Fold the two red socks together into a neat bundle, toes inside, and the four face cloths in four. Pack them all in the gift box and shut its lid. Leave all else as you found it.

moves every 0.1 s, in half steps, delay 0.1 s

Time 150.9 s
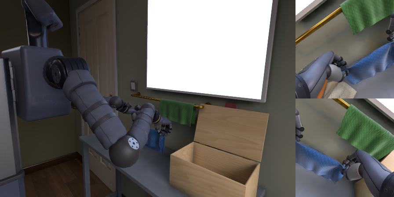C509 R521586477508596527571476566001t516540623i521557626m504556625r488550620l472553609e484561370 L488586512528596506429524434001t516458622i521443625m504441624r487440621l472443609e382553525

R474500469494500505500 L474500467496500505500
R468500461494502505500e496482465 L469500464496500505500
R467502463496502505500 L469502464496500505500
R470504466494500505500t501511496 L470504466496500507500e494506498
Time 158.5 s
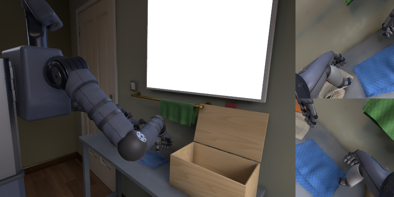C509 R520609477495600507548496588056t515511624i521583625m504583625r487583621l472586609e490559375 L481605515510599498427506432050t515486624i521421625m504421626r487420622l472418610e380556524

R478498504499466498500r500503500 L462482508i500498500m500498500r500498500l500499500
R478500504499466498500t501496500i500504500m500504500r500504500l500503500 L462484508501500502500t500501500i500499500
R476500503499466498500 L460486509501500504500t500501500i500498500l500498500
R476500503499464498500t500496500i500504500m500504500r500504500l500503499 L459486511t500501500i500499500m500499500
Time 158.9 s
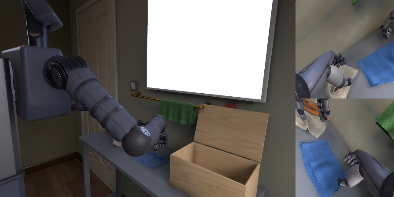C509 R515609478496600504523497597065t515507624i521587625m504587625r487587621l472590609e493555375 L472601517508600499427505432053t515487624i521419625m504419626r487418622l472417610e374555528

R477500506499464498500 L459486511t500502500i500499500m500499500r500499500
R477500506501464498500t500497500i500503500m500503500r500503500l500504499 L457486510501500502500i500499500l500499500e467488521
R477498506501464498500t500497500r500502500l500503499 L457488510501500504500t500502500m500498500r500498500
R480498505501466498500t500498500 L457488512501500504500i500499500
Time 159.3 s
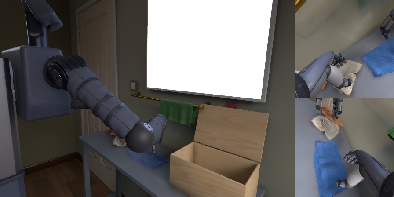C509 R509609479497600503492497600073t515503624i521591625m504591625r487591621l473593608e496552377 L461598520506600500427504432056t515489624i521418625m504418626r487417622l472415610e365553533

R480500505501468498500 L454488514i500499500l500499500
R481502507501470498500 L454488514499500502500i500499500
R481504507501472498500 L454488514501500504500t500501500i500498500m500499500r500499500l500499500
R484506506500472500500 L454490516
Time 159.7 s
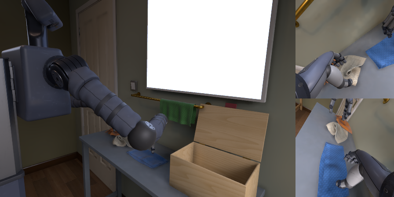C509 R505610480498600503469497595074t515502624i521591625m504591625r487592621l473594608e497553381 L451595523504600501427503432058t515490624i521417625m504416626r487416622l472414609e356552536

R484510506500472500500 L452490515499500502500t500501500m500499500r500499500l500499500
R484512506501472498500 L452492515499500504500t500501500
R484514506501472498500 L451492517t500501500i500499500m500499500r500499500e456480514
R486516506500474500500 L449494518t500501500
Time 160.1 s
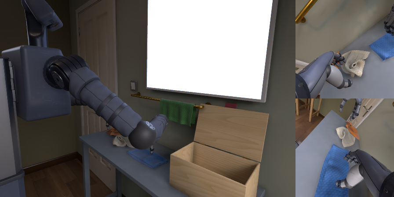C509 R502612481499600503451497587074t515502624i521591625m504591625r487592621l473594608e497554385 L442593526502600500427502432060t515491624i521416625m504416626r487415622l472413609e348550538

R486518506500474500500 L447494518499500502500t500501500m500499500r500499500l501499500
R488518507500476500500 L447496518499500504500
R488516507500478500500 L451498517
R493510504500486500500 L470498510l500499500
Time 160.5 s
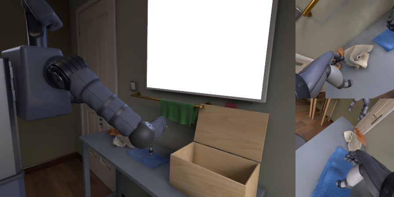C509 R499616483498600502435497576074t515502624i521591625m504591625r487592621l473594608e496556390 L430592530500600500427500432062t515491624i521415625m504415626r487414622l473411609e336546540

hold
Ll499498499
hold
L500500500
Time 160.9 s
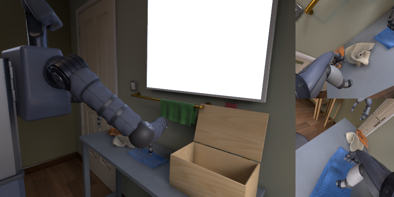C509 R498617483498600502432497573074t515502624i521591625m504591625r487592621l473594608e496556392 L428592530500600500427500432062t515492625i521415625m504415626r487414622l473412609e332544540

hold
Ll500497499
hold
L500500500
Ll499497499
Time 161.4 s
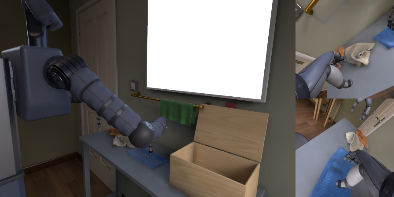C509 R498617483498600502432497574074t515502624i521591625m504591625r487592621l473594608e496556392 L427592530500600500427500432062t515492625i521415625m504415626r487414622l473412610e332544540

Ll499498499
hold
R500504500
R503510503
R505518504 Ll499498499
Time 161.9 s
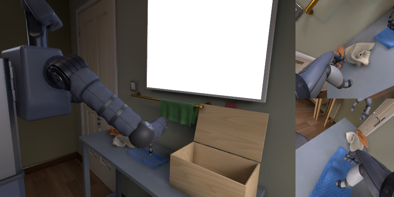C509 R498617483498600502432497574074t515502624i521591625m504591625r487592621l473594608e496557392 L427592530500600500427500432062t515492625i521415625m504415626r487414622l473414610e332544540

R505520506
R505520506
R505518506499500498500
R503512503
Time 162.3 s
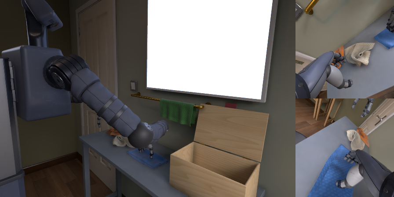C509 R500622484498600502432497574074t515502624i521591625m504591625r487592621l473594608e495558395 L427592530500600500427500432062t515492625i521415625m504415626r487414622l473415610e332544540

hold
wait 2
R500502500
R500504500
R498504499
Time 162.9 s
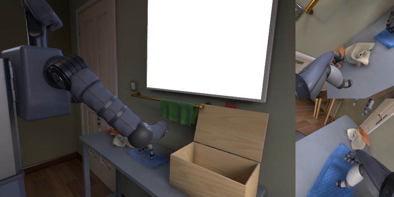C509 R500623485499600502432498574074t515502624i521591625m504591625r487592621l473594608e495558396 L427592530500600500427500432062t515492625i521415625m504415626r487414622l473415610e332544540

hold
R500502500
R500504500
R500506500t500505500i500497500m500499500r500493500l500493502
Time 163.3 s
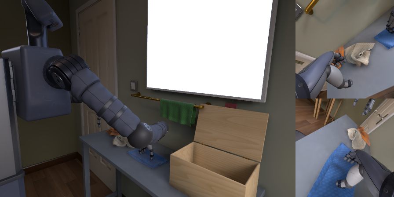C509 R500624485499600502432498574074t515502624i521591625m504591625r487592621l473594608e495559396 L427592530500600500427500432062t515492625i521415625m504415626r487414622l473415610e332544540

Rt500510501i499494501m500498500
R500506500t501515500i499492500m500496500
Rt501512500r500497500l500498500
Rt501516499i500493500m500495500r500497500l500498500
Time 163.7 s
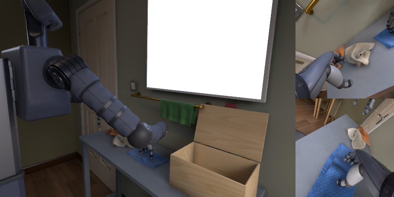C509 R500624485499600502432498574063t515508624i521585625m504589625r487585621l473587610e495559396 L427592530500600500427500432062t515492625i521415625m504415626r487414622l473415610e332544540

Rt501514499i500493500m500494500r500495500l500495500
R498506499t501510500m500494500r500494500l500495500
R499504498t500505500i500496500m500494500r500493500l500494500
Rt500501500r500496500
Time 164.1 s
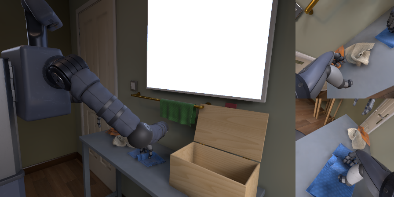C509 R500624485499600502432498574045t515520624i521578625m504583625r487579621l473581610e495559396 L427592530500600500427500432062t515492625i521415625m504415626r487414622l473415610e332544540

Rt500497500i500501500m500499500r500501500l500501500
R500506500t500493500i500504500r500505500l500505500
Rt500492501i500505500m500501500r500505500l500505500
Rt500492501i501505500
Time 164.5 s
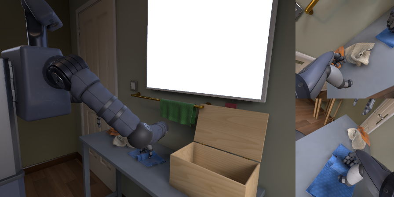C509 R500624485499600502432498574047t515518624i521579625m504581625r487580621l473582610e495559396 L427592530500600500427500432062t515492625i521415625m504415626r487414622l473415610e332544540

Rt500492501m501501500
Rt500493500m501501500r500501500
Rt500493500i499500500m500501500 L500500500
Rt500502500i500498500m500499500r500495500l500495500
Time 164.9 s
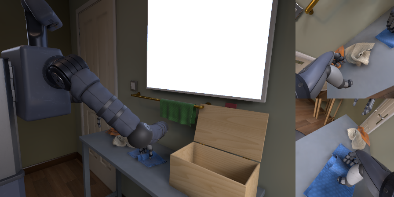C509 R500624485499600502432498574054t515513624i521582625m504582625r487582621l472584610e495559396 L427592530500600500427500432062t515492625i521415625m504415626r487414622l473415610e332544540

Rt501512499i500495500m500497500
Rt501520497i500491499m500495499
Rt502522496i499490499m500495499r500498500l500498500
Rt501518497i500490499m500494500r500496500l500496500
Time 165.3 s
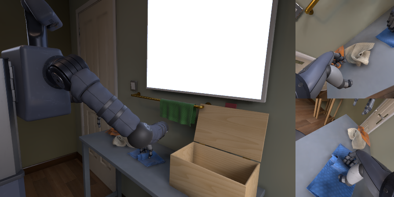C509 R500624485499600502432498574037t515525623i521576625m504578624r487577621l472579610e495559396 L427592530500600500427500432062t515492625i521415625m504415626r487414622l473415610e332544540

Rt500507499i500494499m500495500r500494500l500495500
R501506498t499499501i500497500m500496500r500494500l500494500
Rt499495502m500496500r500494500l500494500
Rt499494502i500500501m500498501
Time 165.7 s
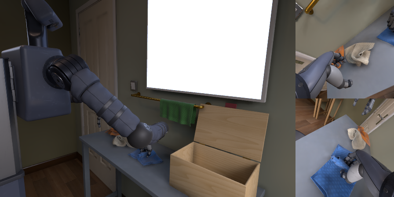C509 R500624485499600502432498573021t516535621i521569624m504573624r487571621l472573610e494559396 L427592530500600500427500432062t515492625i521415625m504415626r487414622l473415610e332544540

Rt500494502m500498501r500497500l500497500
Ri500501501r500499500l500499500
R501508496t500492501i500503500m500501500r500503500l500503500
Rt499489501i500505500m500503500r500506500l500506500
Rt499488501r500507500l500507500
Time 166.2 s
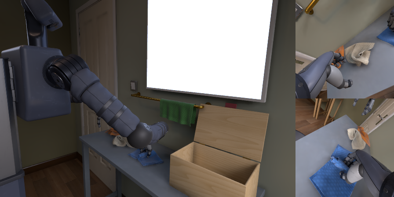C509 R500624485499600502432497573025t515530623i521570625m504572625r487569621l472571610e494559396 L427592530500600500427500432062t515492625i521415625m504415626r487414622l473415610e332544540

Rt500488502i500505501m500503501
Rt500489502
R503508497t500499501i500500501m500500501r500495500l500495500
R503508497t501508499i500495499m500498499r500494500
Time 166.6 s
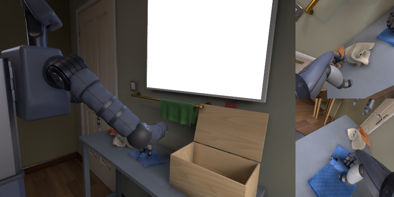C509 R500624485499600502432498574037t515522624i521574625m504574625r487575622l472577610e494559396 L427592530500600500427500432062t515492625i521415625m504415626r487414622l473415610e332544540

Rt501515497i500492498m500496499
Rt501515497i500492498m500495499l500498500
Rt501514497i500493499m500495500r500498500l500498500
Rt501509497i500494499m500495499r500497500l500497500
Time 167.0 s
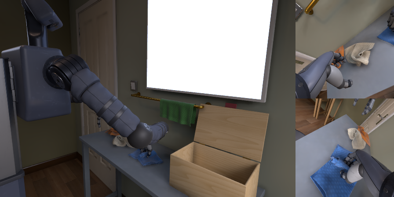C509 R500624485499600502432498573015t516538621i521566624m504569624r487569622l472571610e494559396 L427592530500600500427500432062t515492625i521415625m504415626r487414622l473415610e332544540

Rt501508498i500494499m500495499r500496500l500496500
Ri500495500r500496500l500496500
Rt500502500
R501506498t500500501i500497500m500498501r500497500l501497499
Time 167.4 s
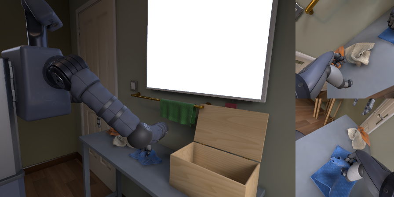C509 R500624485499600502432497573006t517543620i521563624m504565623r487564622l472567610e494559396 L427592530500600500427500432062t515492625i521415625m504415626r487414622l473415610e332544540

Rt499497502i500499500m500499501l501497499
Rt499495502r500498500
R503508497t499497501r500498500l500498500
Rt499496502i500501501m500500501r500498500
Rt500501500i500498500m500498500
Rt501508498i500494499m500496500l500499500
R503508497t501511496i500492498m500495499r500499500l500498500
Rt501511496r500498500
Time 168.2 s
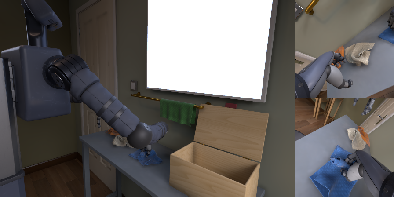C509 R500624485499600502432497573005t516541622i521561624m504562624r487560622l473562609e494559397 L427592530500600500427500432062t515492625i521415625m504415626r487414622l473415610e332544540

R501506496t501511496i500492498m500496499l500498500
Rr500498500
R501508496i499491498l500499500
Rt501511495i499491497m500497499r500498500l500499500
Rt501512495l500499500
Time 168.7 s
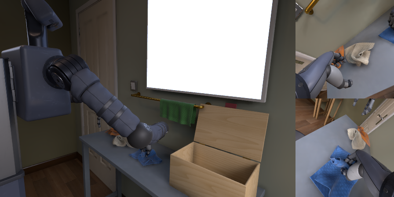C509 R500624485499600502432497574003t516542622i521560625m504559624r487558622l472560609e494559396 L427592530500600500427500432062t515492625i521415625m504415626r487414622l473415610e332544540

Rl500499500
hold
hold
hold
R503506497
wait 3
R501488498
R501476498
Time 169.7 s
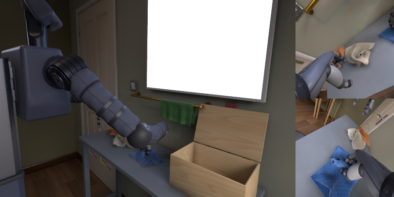C509 R500624485499600502432498573002t516542622i521560625m504559624r487556622l472558609e494559396 L427592530500600500427500432062t515492625i521415625m504415626r487414622l473415610e332544540

R502464499499498502500
R501454498499500502500
R499444498500504500500
R500438494500510500500
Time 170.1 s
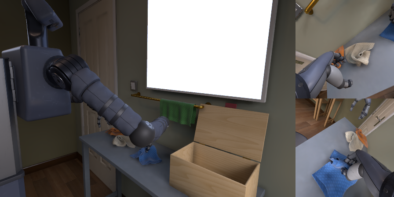C509 R500615484498600502432498574002t516542622i521560625m504559624r487556622l472558609e496556395 L427592530500600500427500432062t515492625i521415625m504415626r487414622l473415610e332544540

R502434492498516499500
R503436488498522499500
R505446489500526500500
R505458489500526500500
